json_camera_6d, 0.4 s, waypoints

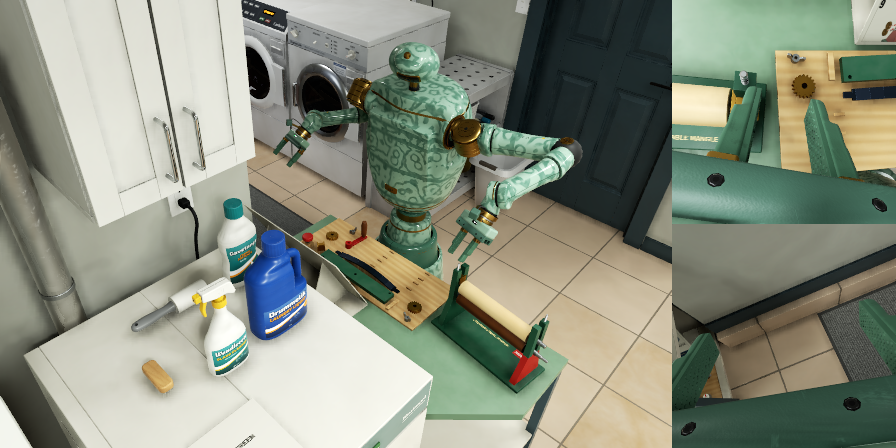R -229 -285 2360, -65 76 6, -55 -52 65, 110. L 356 87 1605, -53 81 25, -52 -54 67, 35. Base. Camera 2098, 1 -79 -61
{"right": {"position": [-0.229, -0.285, 2.360], "rotation": [-0.531, -0.388, -0.754, -0.549, -0.520, 0.654], "gripper": 0.110}, "left": {"position": [0.356, 0.087, 1.605], "rotation": [-0.676, -0.223, -0.703, -0.517, -0.537, 0.667], "gripper": 0.035}, "base": [0.000, 0.000, 0.000]}

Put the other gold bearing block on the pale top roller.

{"right": {"position": [-0.229, -0.285, 2.360], "rotation": [-0.531, -0.387, -0.754, -0.549, -0.520, 0.654], "gripper": 0.110}, "left": {"position": [0.268, 0.069, 1.667], "rotation": [-0.774, -0.423, -0.472, -0.121, -0.632, 0.765], "gripper": 0.032}, "base": [0.000, 0.000, 0.000]}
